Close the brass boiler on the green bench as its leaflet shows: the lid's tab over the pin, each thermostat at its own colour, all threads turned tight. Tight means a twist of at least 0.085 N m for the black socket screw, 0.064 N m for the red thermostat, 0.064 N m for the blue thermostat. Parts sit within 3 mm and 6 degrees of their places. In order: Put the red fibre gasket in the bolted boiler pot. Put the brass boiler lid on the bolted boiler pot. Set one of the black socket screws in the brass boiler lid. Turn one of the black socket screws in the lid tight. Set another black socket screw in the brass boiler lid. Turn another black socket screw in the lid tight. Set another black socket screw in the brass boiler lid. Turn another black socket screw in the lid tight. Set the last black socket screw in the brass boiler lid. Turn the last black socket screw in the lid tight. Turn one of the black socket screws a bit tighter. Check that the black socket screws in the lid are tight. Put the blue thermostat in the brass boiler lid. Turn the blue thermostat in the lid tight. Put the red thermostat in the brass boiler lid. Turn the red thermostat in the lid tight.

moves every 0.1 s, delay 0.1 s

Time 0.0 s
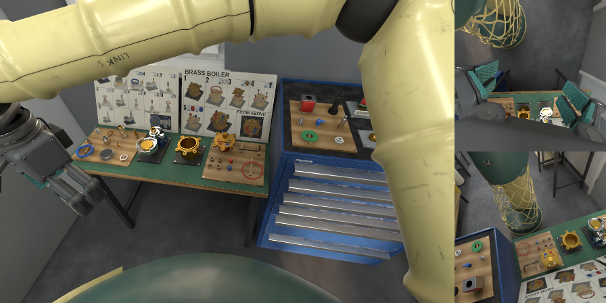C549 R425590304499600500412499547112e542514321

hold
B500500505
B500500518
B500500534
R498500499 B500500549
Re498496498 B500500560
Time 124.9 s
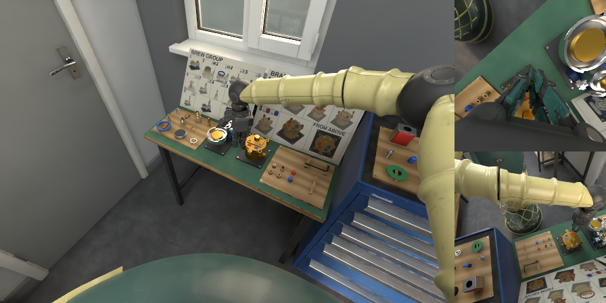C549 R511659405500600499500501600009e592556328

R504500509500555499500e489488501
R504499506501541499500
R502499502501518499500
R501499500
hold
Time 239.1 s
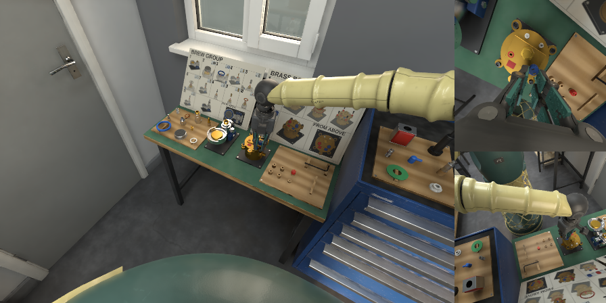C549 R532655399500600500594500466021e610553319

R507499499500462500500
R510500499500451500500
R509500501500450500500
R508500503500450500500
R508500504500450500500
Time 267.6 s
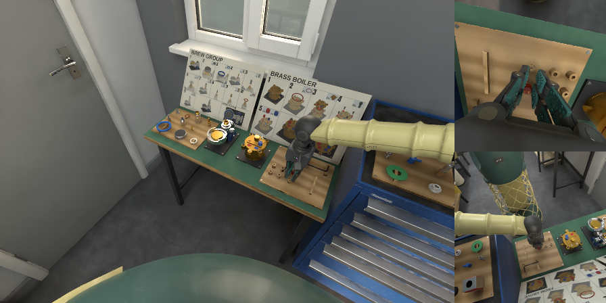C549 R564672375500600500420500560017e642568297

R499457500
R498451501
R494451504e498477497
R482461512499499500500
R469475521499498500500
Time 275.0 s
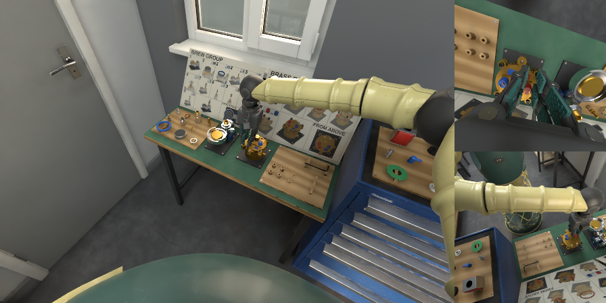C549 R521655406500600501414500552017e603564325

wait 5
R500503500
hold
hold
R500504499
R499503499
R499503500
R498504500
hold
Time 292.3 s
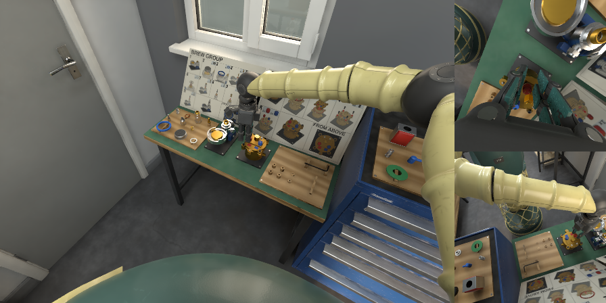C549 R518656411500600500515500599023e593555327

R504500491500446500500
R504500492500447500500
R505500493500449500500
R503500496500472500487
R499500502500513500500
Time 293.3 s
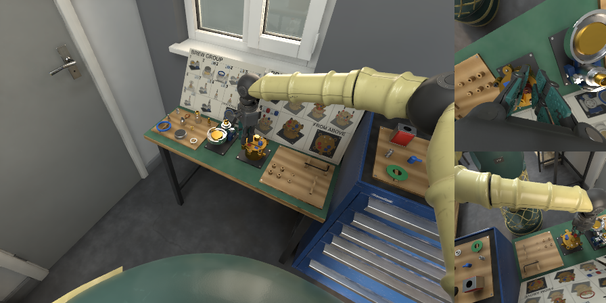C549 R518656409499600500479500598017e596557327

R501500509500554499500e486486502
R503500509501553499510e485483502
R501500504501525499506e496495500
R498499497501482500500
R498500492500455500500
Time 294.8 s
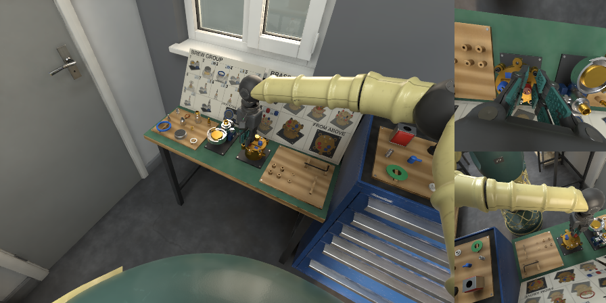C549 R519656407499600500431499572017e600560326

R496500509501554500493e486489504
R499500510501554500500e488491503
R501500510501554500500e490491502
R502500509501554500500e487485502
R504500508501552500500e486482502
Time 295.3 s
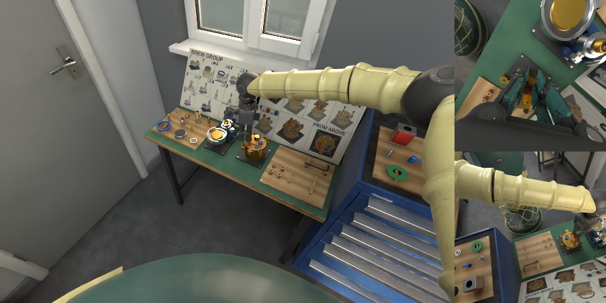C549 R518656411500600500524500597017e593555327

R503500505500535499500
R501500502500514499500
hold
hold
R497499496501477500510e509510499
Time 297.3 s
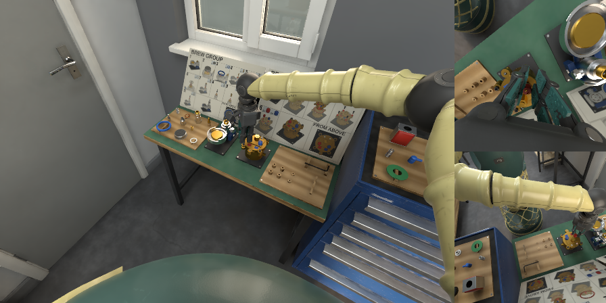C549 R518656410500600500491500600017e595556327

R504500509501554500500e486482502
R504500506501540499510e493492501
R500500500500500499506e503504499
R497500494500463500500
R497500491501448500500
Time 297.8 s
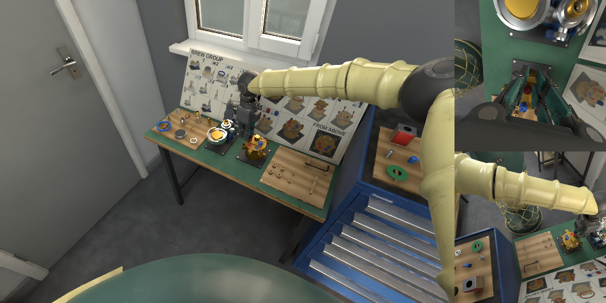C549 R519656413499600500555500584017e591553328

R499500490501446500500
R501500490500446500500
R502500491499446500500
R503500491500447500500
R505500492500448500500
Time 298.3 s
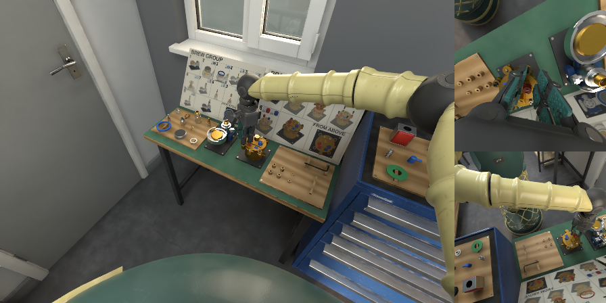C549 R519656408500600500459500591023e597558326

R505500495500465500487
R500500501500505500500
R495500506500538500500
R494500508499551500500e484489505
R495500509500554500500e484489505
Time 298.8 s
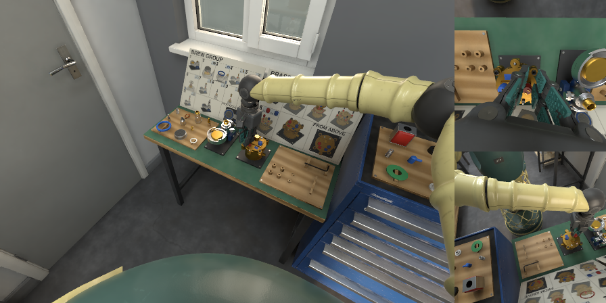C549 R519656407500600501439499579017e599559326

R497500510500555500493
R499500510500554500500
R501500509501553500500e487486502
R503500509501553500500e485482502
R502500505500533499510e494493500
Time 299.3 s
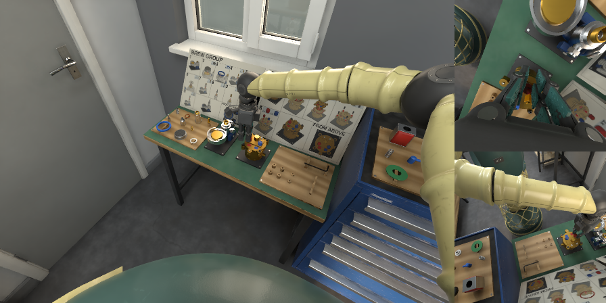C549 R518656412499600500536500593017e592554328

R499500499501491499506e504506500
R496499493501458500500
R497499491500447500500
R499499490500445500500
R501501490500446500500
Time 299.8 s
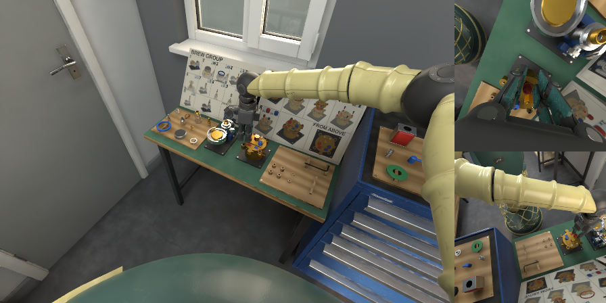C549 R518655411500600500515500599023e593555327

R503500491500446500500
R504500492500447500500
R506500493500449500500
R503500496500472500487
R498500502500513500500
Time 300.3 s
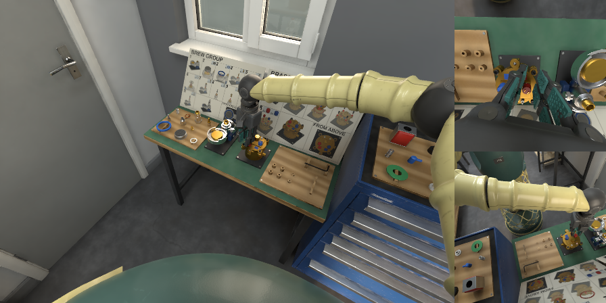C549 R520656406500600501424499566023e600560325

R494500506500542500500e488492504
R494500508500552500500e486489504
R496500509500554500500
R498500510500554500493
R500500510500554500500
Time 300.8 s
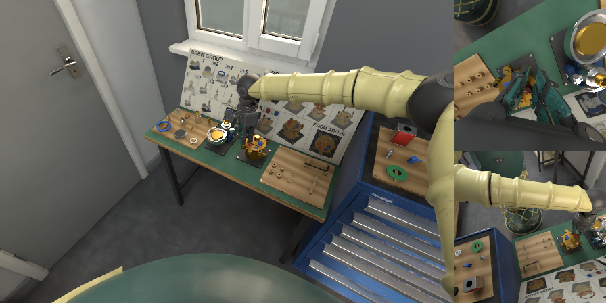C549 R518656409500600500479500598017e596557327

R502500510500554500500e485484502
R504500509500553500510e484481502
R502500504501525499506e496497501
R498499497501482499500
R497500492500455500500
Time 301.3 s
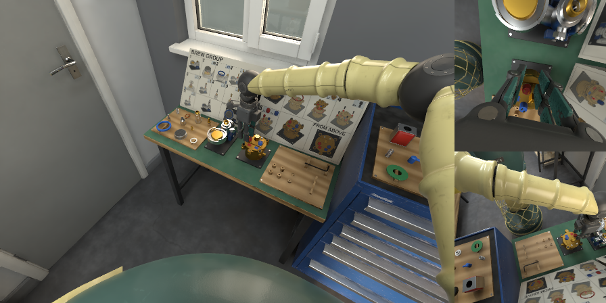C549 R519656413500600500560500580027e590552328

R498499491500446500500
R499500490500445500500
R501500490500446500500
R503500491500446500500
R505500492500448500500
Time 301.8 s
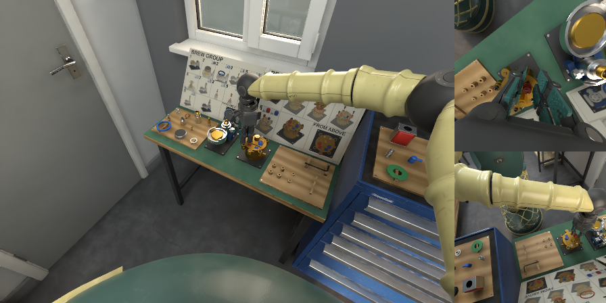C549 R518656409500600500470500595023e596557326

R506500493500450500487
R502500497500479500500
R497500503500521500500
R494499507500546500500e487490504
R495499509500553500500
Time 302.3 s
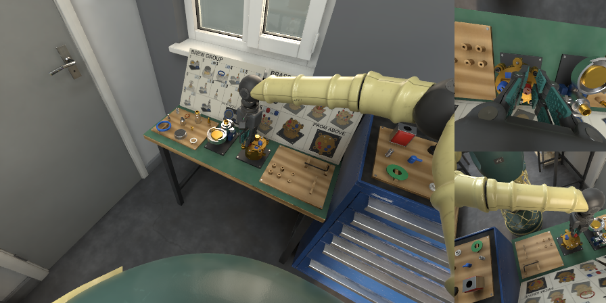C549 R519656406500600501430499572017e599560325

R496499509500554500493
R498499510500554500500
R500500510500554500500e485486503
R502500509501554499500e484481502
R504500508501552499500e487483501
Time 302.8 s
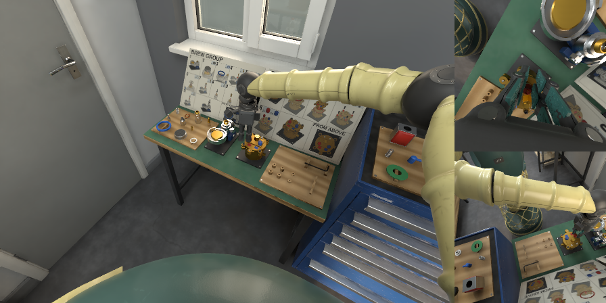C549 R518656411499600500524501597017e592555328

R503499506500536500500e493491500
R502499502500515500500e498497500
hold
hold
R497499497500478500510e508510499
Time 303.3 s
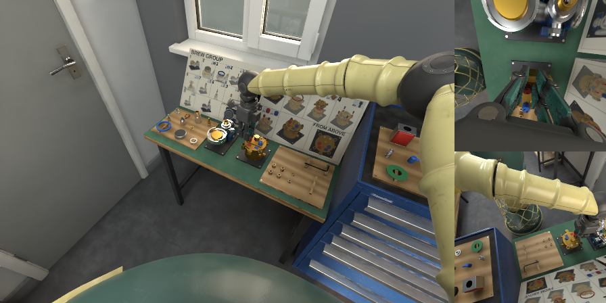C549 R519656414500600500569500573017e589551328

R496499493500455500506
R497500491500447500500
R498500490500446500500
R499500490500446500500
R502501491500446500500
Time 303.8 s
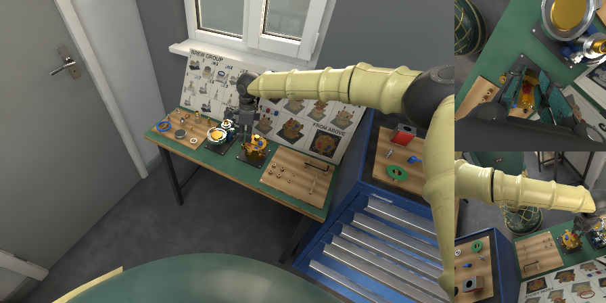C549 R518656410500600500503500600027e594556327

R504500491500447500500
R506500492500448500500
R505500494500457500487
R501501499500491500500
R496500503500524500500
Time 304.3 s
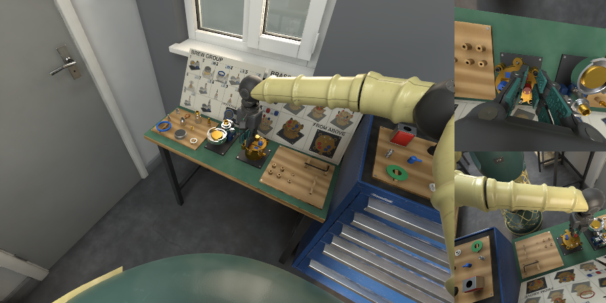C549 R520656406500600501420499560017e601560325

R495500505500538500500
R495500507500541500492e487491504
R496500507500542500500
R497500507500542500500
R499500508500541500500
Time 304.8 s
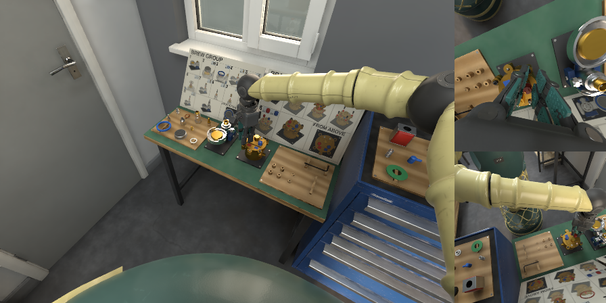C549 R518656409500600500469500595017e596557327

R499500507501539500500
R499500505501531500500
R500500504501522501500
R500500503501515501500
R501500502500510500500
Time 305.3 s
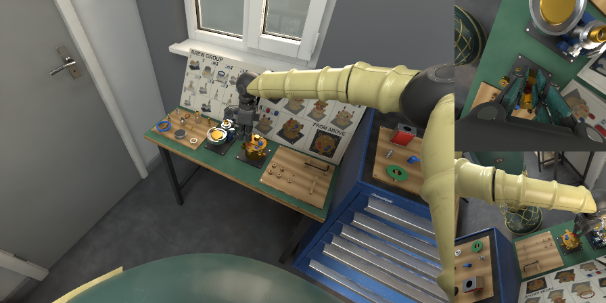C549 R518656412500600500530500595017e593555328

R500500501500506500500
R500500501500504500500
hold
hold
R500500500500500500510
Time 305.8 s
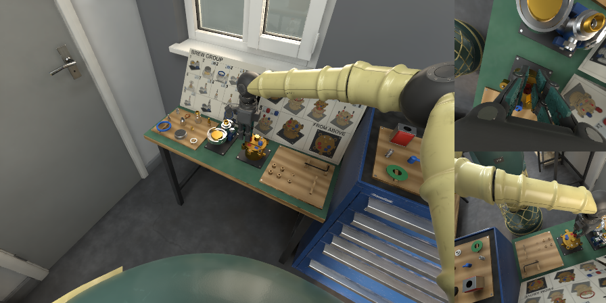C549 R519656412500600500540500592017e592555328

R500500500500500500506
hold
hold
R499498500
R499490500
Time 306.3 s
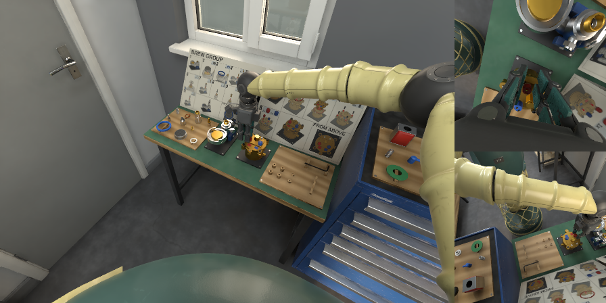C549 R519656412500600500540500592023e592555328

R500480499500500500540
R499469496500500500540
R496460492500500500540
R490458484500500500540
R486461476500500500540
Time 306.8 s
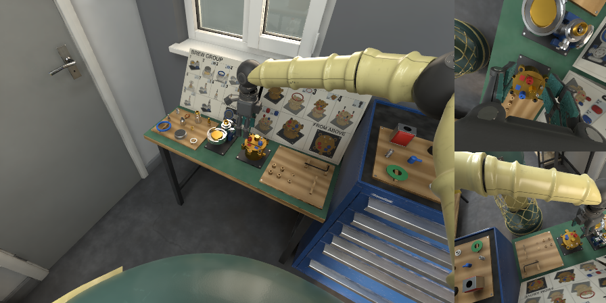C549 R518643411500600500540500592068e593547325

R484464473500500500533
R486468476
R489476482
R493485489e497486496
R496494495e497492498
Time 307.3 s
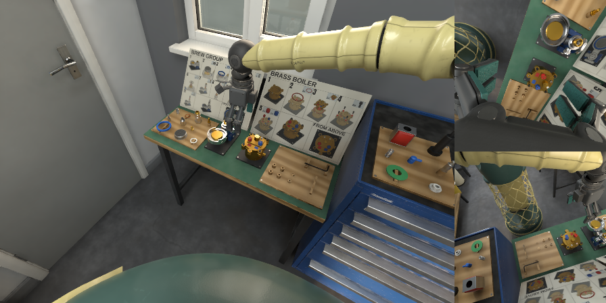C549 R510625399500600501540499592112e596533321

R499498498499500500500e499499500
hold
hold
hold
R499500500
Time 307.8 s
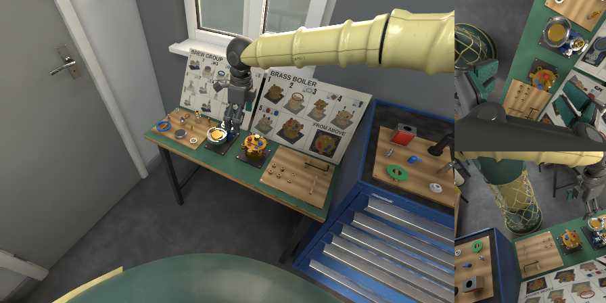C549 R510623397500600500540500592112e595531320

hold
hold
hold
hold
hold
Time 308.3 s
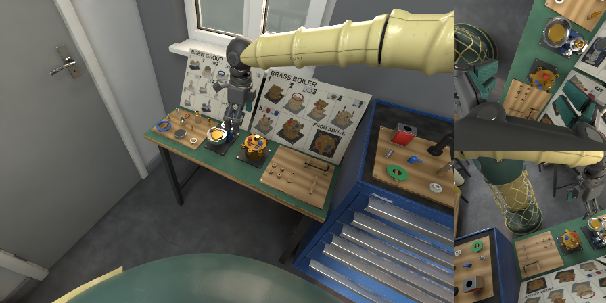C549 R510623397500600500540500592112e595531320

hold
hold
hold
hold
hold
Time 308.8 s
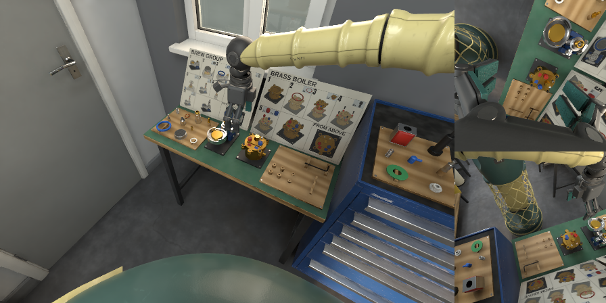C549 R510623397500600500540500592112e595531320

done
